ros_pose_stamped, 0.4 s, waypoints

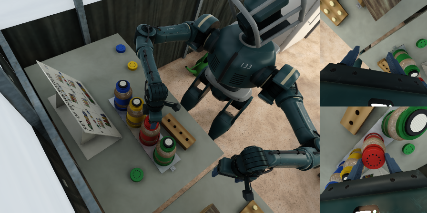R 516 -88 191, 0 0 -100, 63 77 0, 60. L 507 276 242, 0 0 -100, 52 -86 0, 76. Base. Camera 864 157 996, -45 -28 -85, -68 72 12
right_pose: {position: {x: 0.5156, y: -0.0877, z: 0.1913}, orientation: {x: 0.336, y: 0.942, z: 0.000, w: 0.001}}
right_gripper: {position: 0.0596}
left_pose: {position: {x: 0.5066, y: 0.2762, z: 0.2421}, orientation: {x: -0.963, y: -0.268, z: 0.001, w: 0.001}}
left_gripper: {position: 0.0761}
base: {forward: 0.0000, left: 0.0000, turn_left: 0.000}

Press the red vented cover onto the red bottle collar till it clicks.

right_pose: {position: {x: 0.5158, y: -0.0882, z: 0.1814}, orientation: {x: 0.336, y: 0.942, z: -0.002, w: -0.003}}
right_gripper: {position: 0.0446}
left_pose: {position: {x: 0.5076, y: 0.2763, z: 0.2412}, orientation: {x: -0.963, y: -0.268, z: 0.002, w: 0.001}}
base: {forward: 0.0001, left: -0.0001, turn_left: 0.000}
